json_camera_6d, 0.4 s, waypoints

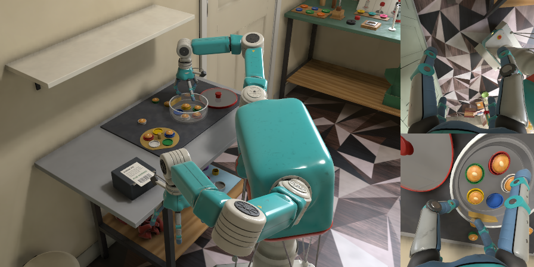R -65 -191 2007, 1 82 58, -93 22 -29, 45, tips 0 -29 123, 94 0 111, 0 29 123, -95 0 110. L -64 252 1271, 0 82 58, -8 -58 81, 126, tips 0 73 123, 73 0 123, 0 -73 123, -73 0 123. Base. Camera 1081, 0 -82 -57
{"right": {"position": [-0.065, -0.191, 2.007], "rotation": [0.367, 0.534, -0.761, -0.930, 0.222, -0.293], "gripper": 0.045, "thumb": [0.000, -0.029, 0.123], "index": [0.094, 0.000, 0.111], "middle": [0.000, 0.029, 0.123], "ring": [-0.095, 0.000, 0.110]}, "left": {"position": [-0.064, 0.252, 1.271], "rotation": [-0.997, 0.042, -0.063, -0.075, -0.576, 0.814], "gripper": 0.126, "thumb": [0.000, 0.073, 0.123], "index": [0.073, 0.000, 0.123], "middle": [0.000, -0.073, 0.123], "ring": [-0.073, 0.000, 0.123]}, "base": [0.000, 0.000, 0.000]}

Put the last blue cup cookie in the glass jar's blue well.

{"right": {"position": [-0.056, -0.230, 2.070], "rotation": [0.623, 0.445, -0.643, -0.782, 0.368, -0.503], "gripper": 0.045, "thumb": [0.000, -0.028, 0.123], "index": [0.096, 0.000, 0.108], "middle": [0.000, 0.029, 0.123], "ring": [-0.095, 0.000, 0.109]}, "left": {"position": [-0.064, 0.252, 1.271], "rotation": [-0.997, 0.041, -0.063, -0.075, -0.576, 0.814], "gripper": 0.126, "thumb": [0.000, 0.073, 0.123], "index": [0.073, 0.000, 0.123], "middle": [0.000, -0.073, 0.123], "ring": [-0.073, 0.000, 0.123]}, "base": [0.000, 0.000, 0.000]}
